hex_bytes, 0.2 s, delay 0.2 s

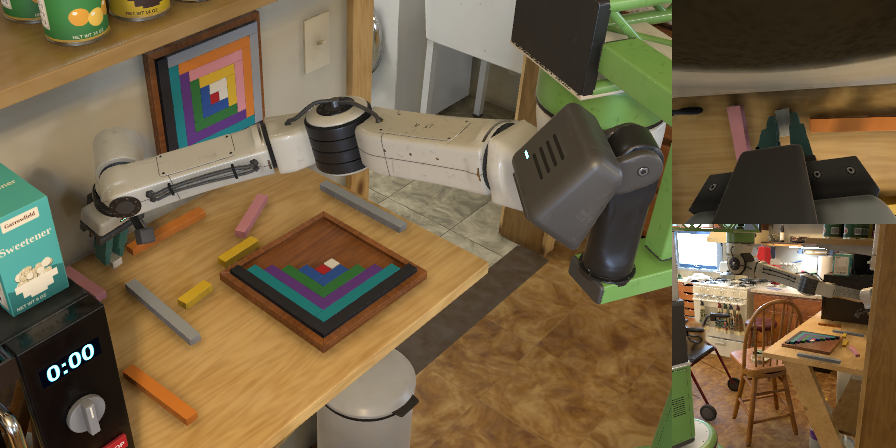R -384 901 1130, -25 95 18, 59 0 80, 18. Base. Camera 1921, 0 60 80, 100 0 0

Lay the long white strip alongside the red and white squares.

7748826A87AC7679A7FFF800800800
